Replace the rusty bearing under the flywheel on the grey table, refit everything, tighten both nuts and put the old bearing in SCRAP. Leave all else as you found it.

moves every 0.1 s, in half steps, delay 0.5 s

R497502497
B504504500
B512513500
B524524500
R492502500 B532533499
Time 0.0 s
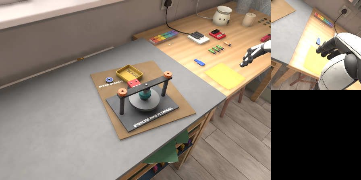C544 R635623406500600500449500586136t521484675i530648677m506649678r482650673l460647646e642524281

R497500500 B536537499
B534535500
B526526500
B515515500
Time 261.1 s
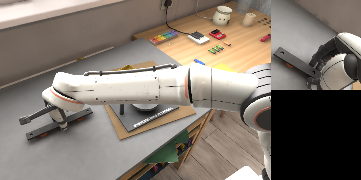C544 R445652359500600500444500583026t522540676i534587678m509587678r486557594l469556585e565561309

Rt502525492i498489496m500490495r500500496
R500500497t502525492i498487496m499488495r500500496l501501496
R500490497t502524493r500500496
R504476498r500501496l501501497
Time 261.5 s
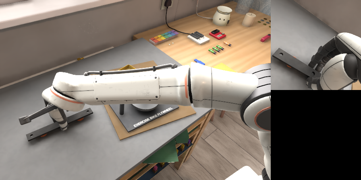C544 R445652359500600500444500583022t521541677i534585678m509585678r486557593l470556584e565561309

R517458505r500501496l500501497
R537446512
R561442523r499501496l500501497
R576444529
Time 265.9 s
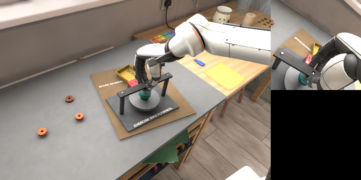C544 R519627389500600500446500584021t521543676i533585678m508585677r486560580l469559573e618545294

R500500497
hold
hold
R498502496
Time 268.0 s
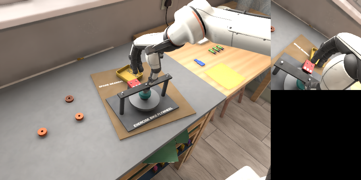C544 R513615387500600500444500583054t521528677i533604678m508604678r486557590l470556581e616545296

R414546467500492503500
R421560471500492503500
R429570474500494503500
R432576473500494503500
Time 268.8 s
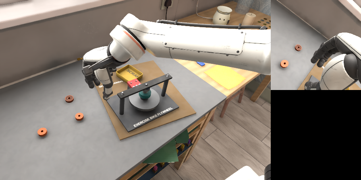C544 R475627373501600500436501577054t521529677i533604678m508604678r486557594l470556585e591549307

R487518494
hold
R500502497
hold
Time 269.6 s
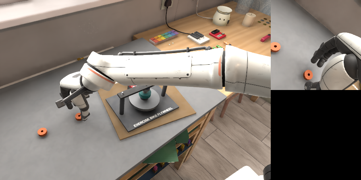C544 R459645368500600500432500573054t521529677i533604678m508604678r486557594l470556585e579554310

R499540501t500504500i500494500m501495500
R500536500t500504500i500494500m500495500
R500524497t500504500i500494500m500495500
R498514496t500504500i500494500m500495500
R500508497500498500500t500505500i500494500m500495500
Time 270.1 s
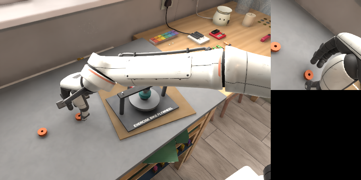C544 R459647368500600500432500573045t521533677i533598678m508600678r486557594l470556585e578554310

R500504497t500505500i500494500m500495500
Rt500506500i500494500m500495500
Rt500506500i500494500m500495500
Rt500501500i500499500m500495500
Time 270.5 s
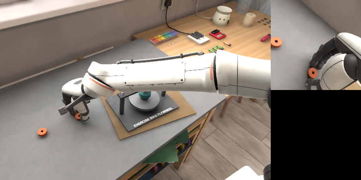C544 R459654368500600500432500573034t521537677i533591678m509594678r486557594l470556585e576555311

Ri500499499m500495500
Rt500505499i500496499m500499500
Rt501511497i499492498m500498498r499500498l500500498
Rt501517496i499490498m499495497r500500496l500500496
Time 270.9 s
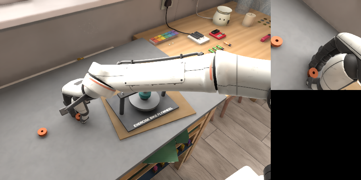C544 R459654368500600500431500573024t521541677i533585679m509587678r486557594l470556585e576555311

Rt502519495i498490497m499493497r500500496l501500496
Rr500500496l501501496
Rr500500496l501501496
R500496497r500500496
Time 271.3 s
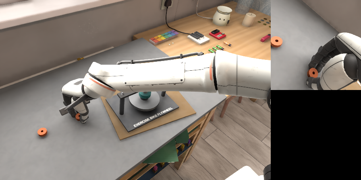C544 R459654368500600500431500573022t521541677i534584679m509585679r486557594l470556585e576555311

R500482497r500501496l500501497
R513456501500494500500r500501496l500501497
R532436510501486499500
R550424519500480500500r499501496l500501497
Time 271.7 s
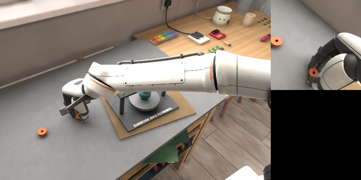C544 R459654368500600500431500573019t520543677i534583679m508584678r486557589l470557580e576555311

R565426524500474500500
R575424528500468500500
R576426529500466500500i498490496r500502499l500501499
R574430529500468500500
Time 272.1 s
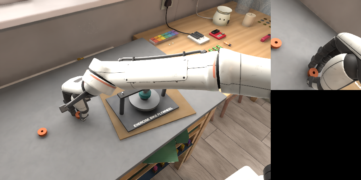C544 R461647369500600500429500570019t520543677i534583679m508584678r487558584l470558576e581553310

R575434528499470499500
R575450528499470499500r499502499
R576470529500468497500
R582488532500468497500
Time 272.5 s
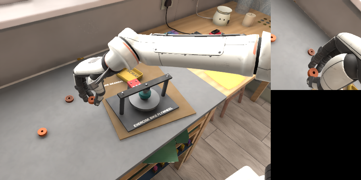C544 R475631375500600501416499554019t520543677i534583679m508584678r486558581l469559573e596548308

R594498537499470499500
R601500541499472499500
R604502540500470497500
R602500539498470496500
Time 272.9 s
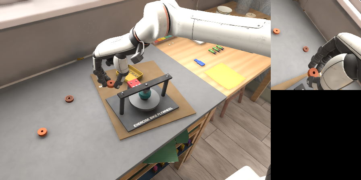C544 R492618382499600501406499533019t520543677i534583678m508584678r486561580l469560573e605546306

R602500542498472496500
R594502539498472496500
R584504533498472496500
R561506523498478496500
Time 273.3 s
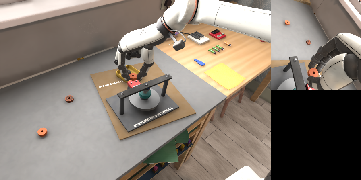C544 R512617390499600501401499511019t520543677i534583678m508584678r485561580l469560573e608546306

R537512512498486496500
R517512505
hold
R500502497499500499500
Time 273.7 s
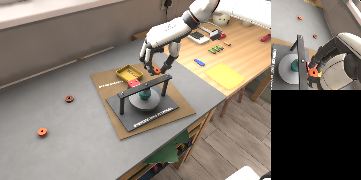C544 R533617399499600501401499489019t520543677i534583678m508584678r485561580l469560573e608546311

hold
hold
R501504496t504517496m500494497
R502508491
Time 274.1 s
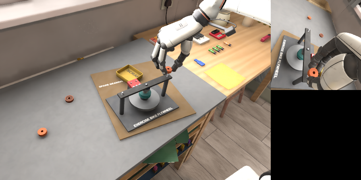C544 R540618402500600501402500480019t520543677i534583678m508584678r485561580l469560573e608547313

R502510491
R500510494
R499510499
R499512499
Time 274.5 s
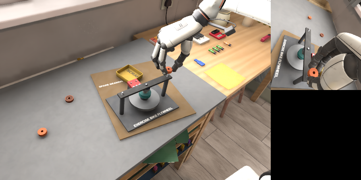C544 R540618402500600500402500480019t520543677i534583678m508584678r485561580l469560573e608547314

R500510497
R498510496
R498510496
R498510496
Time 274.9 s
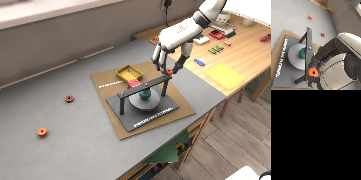C544 R541620401500600500402500480019t522543677i534583678m509584677r485561580l469560573e608547313

R498508496t501518495m500495498
R500502497
hold
R498502496
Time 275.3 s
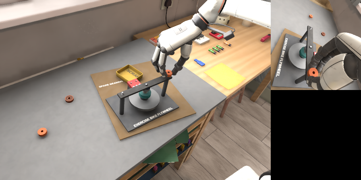C544 R541622402500600500402500480019t522543677i534583678m509584677r485561580l469560573e608547314

hold
hold
hold
R498502496500518500500
